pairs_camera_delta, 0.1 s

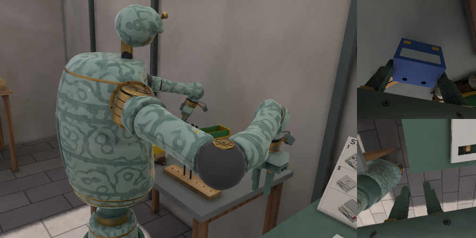R 231 193 853, -4 95 31, 69 25 -68, 26. L 19 29 1701, -36 86 37, -23 30 -93, 76. Base. Camera 658, 4 -95 -31

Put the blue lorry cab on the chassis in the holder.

R: position x=+0 y=+0 z=+0 | L: position x=-28 y=-12 z=-17 rotation rx=+0.2 ry=-15.3 rz=-4.7 grip=-10 | base forward=+0 left=+0 turn_left=+0.0
